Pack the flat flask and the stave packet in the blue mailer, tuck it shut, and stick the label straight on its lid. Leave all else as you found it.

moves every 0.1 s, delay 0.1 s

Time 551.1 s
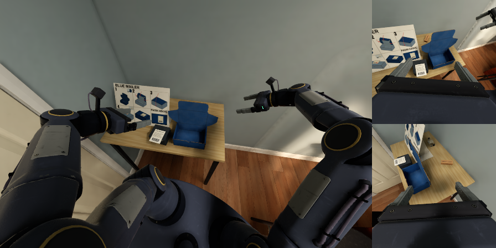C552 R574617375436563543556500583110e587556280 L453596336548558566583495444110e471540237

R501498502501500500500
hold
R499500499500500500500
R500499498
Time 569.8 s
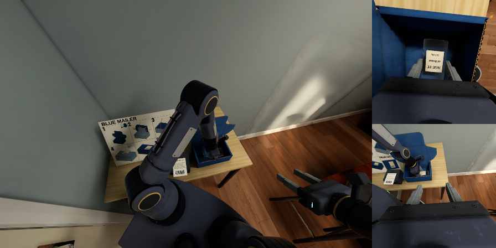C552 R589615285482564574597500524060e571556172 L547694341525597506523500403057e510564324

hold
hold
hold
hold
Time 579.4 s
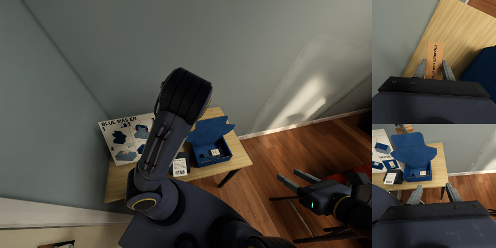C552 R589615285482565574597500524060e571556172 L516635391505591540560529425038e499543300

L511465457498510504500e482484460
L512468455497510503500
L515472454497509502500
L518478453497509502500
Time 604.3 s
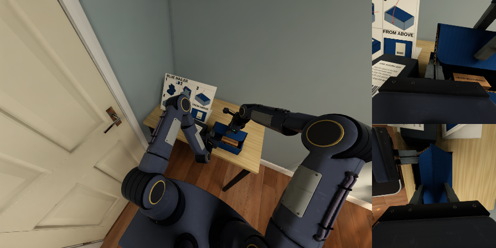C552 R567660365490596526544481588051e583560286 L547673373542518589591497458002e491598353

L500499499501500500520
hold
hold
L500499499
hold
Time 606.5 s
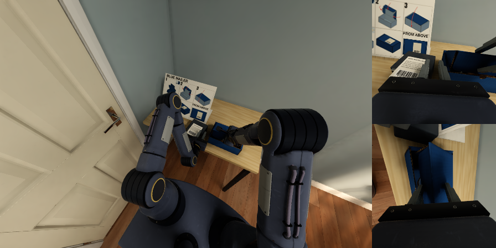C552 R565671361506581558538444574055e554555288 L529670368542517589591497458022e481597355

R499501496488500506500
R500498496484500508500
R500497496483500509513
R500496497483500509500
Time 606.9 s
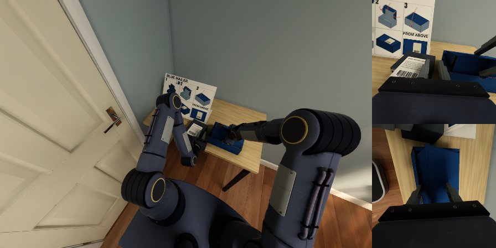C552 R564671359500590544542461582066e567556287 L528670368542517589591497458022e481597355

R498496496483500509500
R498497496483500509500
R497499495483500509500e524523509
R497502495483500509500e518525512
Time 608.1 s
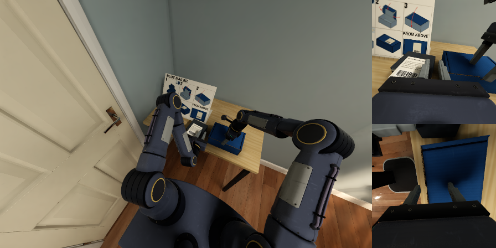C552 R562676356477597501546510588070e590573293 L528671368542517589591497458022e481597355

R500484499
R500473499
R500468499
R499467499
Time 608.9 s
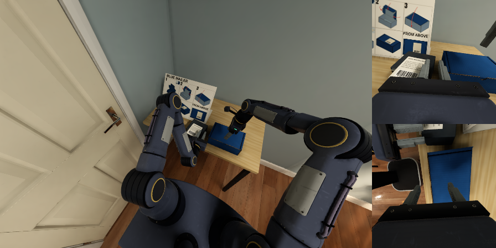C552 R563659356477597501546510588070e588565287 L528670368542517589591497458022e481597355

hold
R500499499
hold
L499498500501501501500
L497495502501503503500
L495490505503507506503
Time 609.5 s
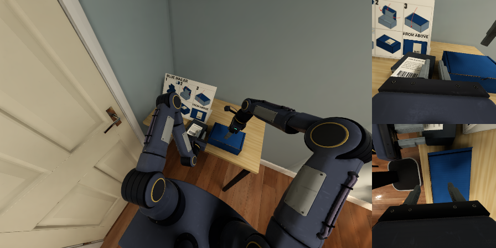C552 R562658356477597501546510588070e588564287 L528670368542517589591498458022e481597355

L493485507505510509500
L491483509506512511500
L490481509507513511500
L489481510508514511500
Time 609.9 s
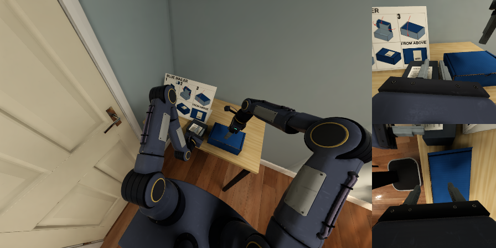C552 R562658356477597501546510588070e588564287 L525664372553517583582514444025e476586352

L488482509508514511500
L486482509509514511500
L484483508510514509500e484476486
L483486507511513508500
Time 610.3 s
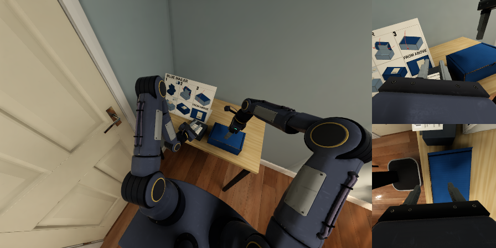C552 R562658356477597501546510588070e588564287 L520657376567517573566533432025e468572346

L480489506512513508500
L478493503512513507500
L477498500513512507500
L477502497514512507500
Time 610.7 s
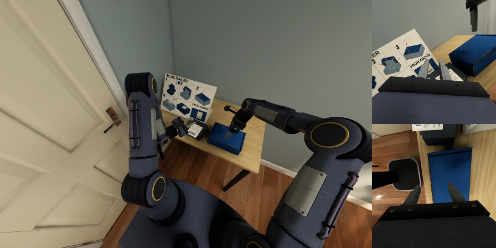C552 R563658356477597501546510588070e588564287 L511653378578513561547552429025e462567343

L478507495514512506500
L480510493515511505500
L482513491515510505500e496522513
L483515490516509506500
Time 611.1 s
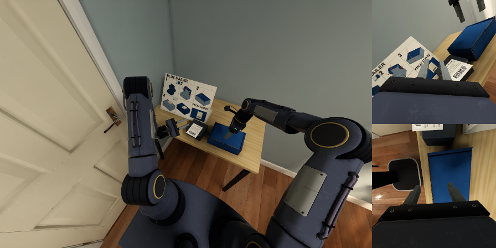C552 R563658356477597501546510588070e588564287 L502656377586509550530570435025e457572346

L485515489516509505500
L487516489517508505500
L488518489517507505500
L490518489517507504500e490526509
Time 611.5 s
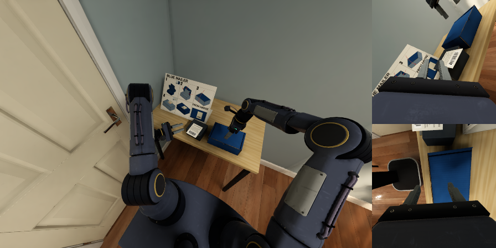C552 R563658356477597501546510588070e588564287 L495664372591505541517586451025e454582351

L491519489518507504500e483525506
L494519489518505505500e484524504
L496519490518504505500e490523504
L501517492518504505500e490520503
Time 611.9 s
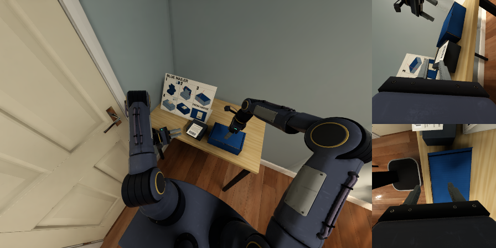C552 R563658356477597501546510588070e589564287 L492672368594501533508596474025e449593354

L506515494517503505500e492516502
L508511496514502504500e497512502
L507506498510502503500
L505502499506501502500
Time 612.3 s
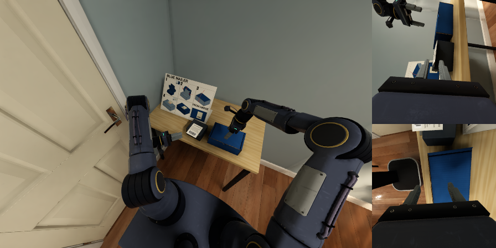C552 R563658356477597501546510588070e588564287 L494678366596500529501600497025e446600355

hold
hold
hold
L507499501
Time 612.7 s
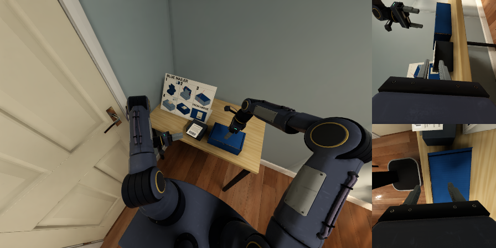C552 R563658356477597501546510588070e588564287 L495678366596500529500600500025e446601355

L514499503
L518499504
L518499504
L517499504
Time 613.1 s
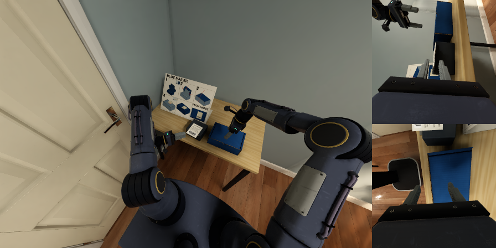C552 R563658356477597501546510588070e588564287 L500679368596500529500600500025e449601356

L516498504
L515499503
L512499502
L507499501
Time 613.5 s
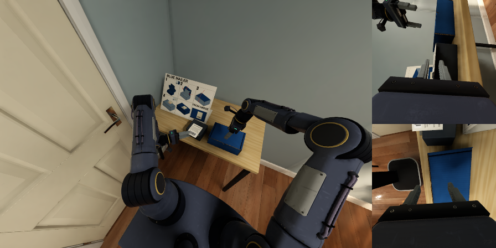C552 R563658356477597501546510588070e588564287 L506678370596500529500600500025e452600356

hold
hold
L500499499500500500475
hold
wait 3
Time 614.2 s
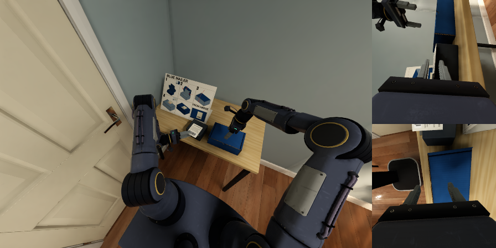C552 R563658356477597501546510588070e588564287 L508678371596500529500600500020e453600356

hold
hold
hold
R503497500501501501500 L499492496
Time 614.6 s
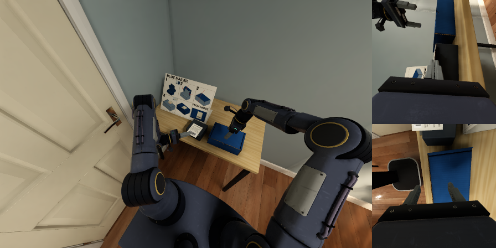C552 R563658356477597501546510588070e588564287 L508678371596500529500600500000e453600356

R506493502503503503460 L497484493
R512489506506506507460 L495475489
R515489509509508510460 L495470488500501501500
R518492512510510511500 L496464485497502503500
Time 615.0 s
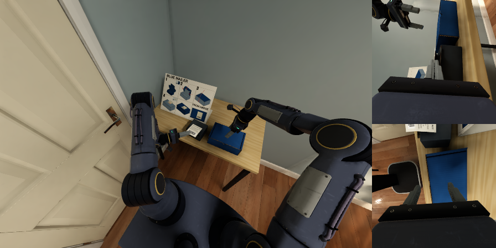C552 R565656358473596506549508587070e592564284 L507673368596500529500600500000e452595355

R517495514511510511460e527510488 L501462481494503504500
R516501515511509511500 L515467477492504504500
R514506514511509510500 L530476476492504505500e520464483
R512509515512509510500 L542488479493503505500e527476489
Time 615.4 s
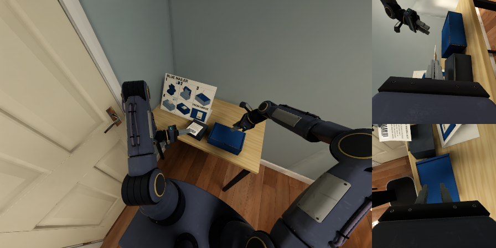C552 R572654364460588525560504580030e602567279 L508658361597507525495600492000e453576348

R510510514512509510500 L548499483495501504500e530490497
R508511511512509510500 L550507489497500503500e531502503
R505510509511508509500 L549510493499499503500e532507504
R503508505508505506500 L549511495501498502500e533511505
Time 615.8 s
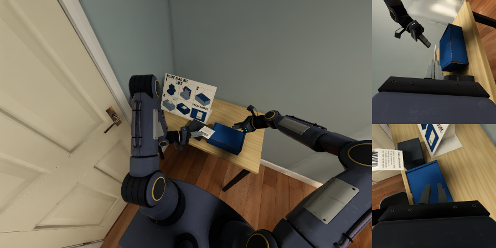C552 R576659370453576545569501572016e612575276 L527657354596515522488598484000e465570346

R501504502505503504500 L550512497502497501500e535514505
R500502500503502502500 L550511501504495501500e537517504
L548510503505494500500e537518502
L545508505507494499500e535519501
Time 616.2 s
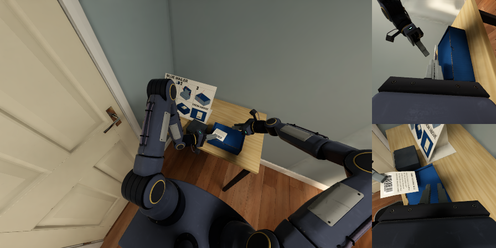C552 R577661372450568554573500568016e617581274 L549662354595516527487598486000e479576347

L541507507508493498500e533520500
L531506507506494498500e526517499
L518505505504496499500
L507502503
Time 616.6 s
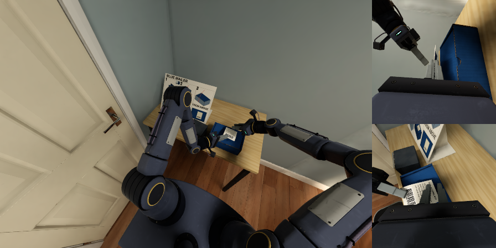C552 R577661372451568554574500568016e617581274 L565665356593512535489599494000e493584347

hold
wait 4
R499499500 L499499500
hold
hold
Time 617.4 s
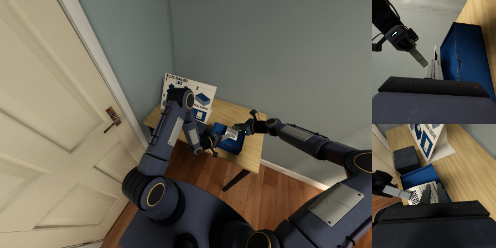C552 R577661372451568554574500568016e617581274 L568666357592511538490599496000e494585347

R499500499
hold
L499500499
L499503499501499500500
R499500499 L499508499
R499505499 L499511499
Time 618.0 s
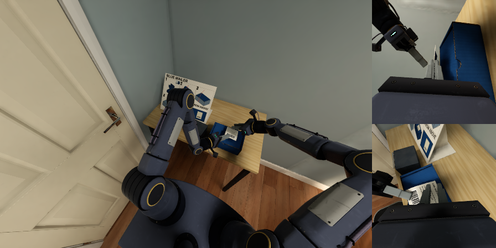C552 R577661372451568554574500568016e617581274 L568667357592511538490599496000e495585347

R499512499 L498513499500500499500
R499518499 L498512500
R498521499 L498510500
R498518499 L499505500
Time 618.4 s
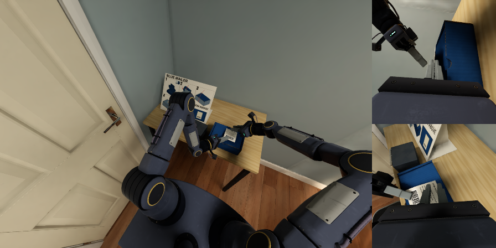C552 R577667372451568554574500568016e618584275 L567672357592510539491600496000e496591349

R499516499
R499512500
R499510500
R499508499
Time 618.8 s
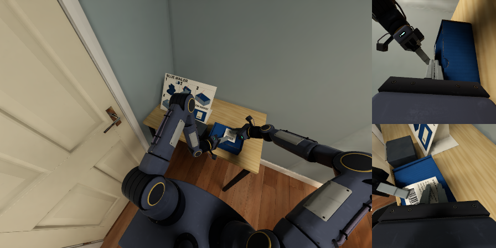C552 R576674372451568554574500568016e619589277 L567673357592510539491600496000e496593349

R500507499 L500499499500499500512
hold
L499499499500500500500
L499499499
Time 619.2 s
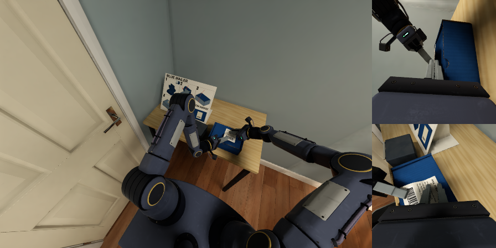C552 R576675372450568554573500568016e620591277 L567673357591510539491600496000e496593350

hold
hold
L498500499
L493499497
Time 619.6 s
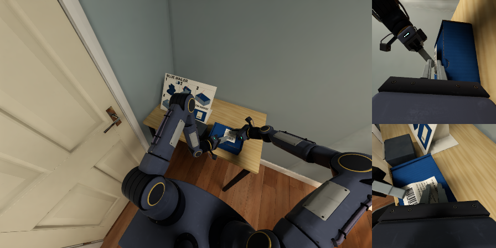C552 R576675372451568554574499568016e620591277 L567673357592510539491600496012e496593350

L488499495
L482498493
L480497491
L480496491
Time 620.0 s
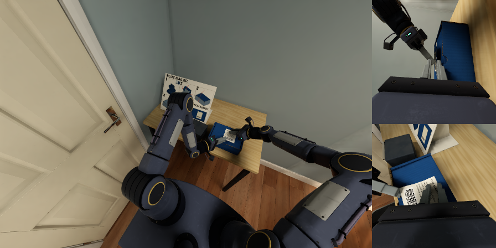C552 R576675372451568555574499568016e620591277 L563673356592510539491599496012e494592350

L480494491e494496501
L475489489
R499502498 L470484487500500500538
R498497497 L467481485
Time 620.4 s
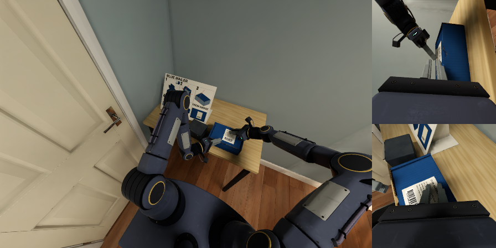C552 R576675372450568554574499568016e620591277 L552669351591510539490599496012e490590351

R497491495 L469482486
R494489489 L475485489
R491494482 L484490492
R491501483 L493495496
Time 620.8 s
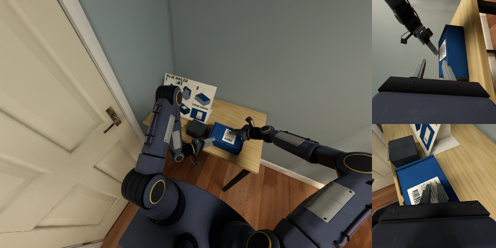C552 R575673370451568554574500568016e619588275 L541663346591511539490599496042e483584351

R494506488
R497508494
R498508497
R499499498
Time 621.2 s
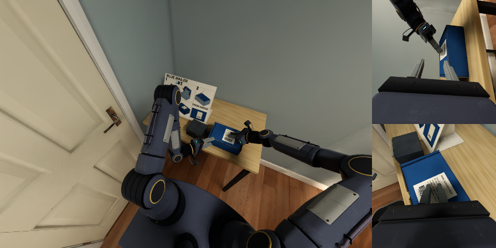C552 R573675365451568554574500568016e621587274 L540662345591510539490599496050e481584351

R498491496
R494490489
R490495482
R492501483
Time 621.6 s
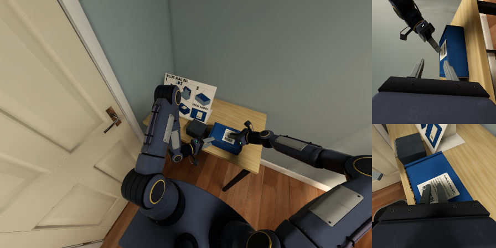C552 R571673362451568554574500568016e621585272 L540662345591510539491599496050e482584351

R494506488
R496509493
R498509497
R500505499
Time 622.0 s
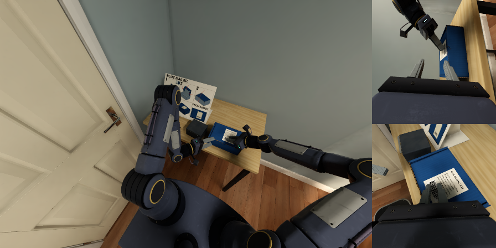C552 R569676358451568554574500568016e622585270 L540662345591510539491599496050e482584351

R500503499
hold
hold
R500494498
R502485496498499500500
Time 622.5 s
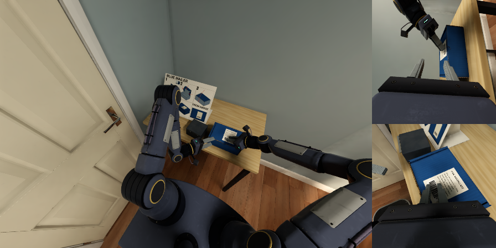C552 R569676358451568554574499568016e622586270 L540662346591510539491599496050e482584351

R503471495
R504462492499500500540e495472484
R506460482500502500540
R509462470500503500540
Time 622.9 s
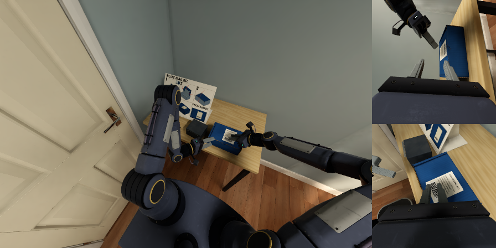C552 R570666356450569553573501568016e620578266 L540662345591510539491599496050e482584351

R510470459500503500540
R510475453500503500540
R509478453501503501531
R508479458501503501500
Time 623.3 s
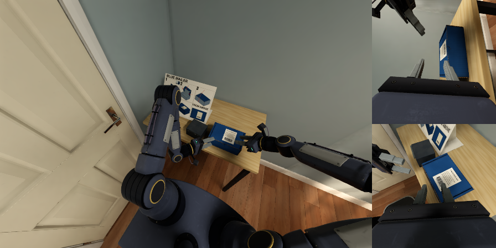C552 R575653340453569555576500565043e620565248 L540662345592510539491599496050e482584351

R506484470500502500500
R503489481
R501494491
R500497497500500501500
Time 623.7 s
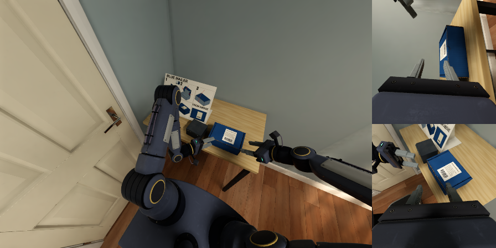C552 R577646328455568557579500562060e616558233 L540662346591510539491599496050e482584351

hold
hold
hold
hold
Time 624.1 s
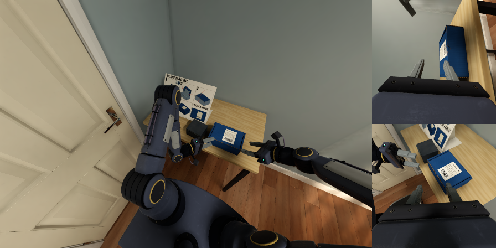C552 R578645327454568557578501562060e616558232 L540663346591510539491599496050e482584351

hold
hold
hold
hold
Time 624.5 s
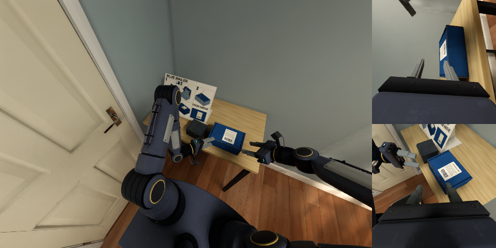C552 R578645327454568557578501562060e616558232 L540662346591510539491599496050e482584351

hold
hold
hold
hold
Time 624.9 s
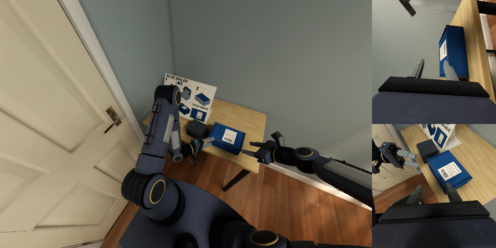C552 R578645327454568557578501562060e616558232 L540662346591510539491599496050e482584351

done
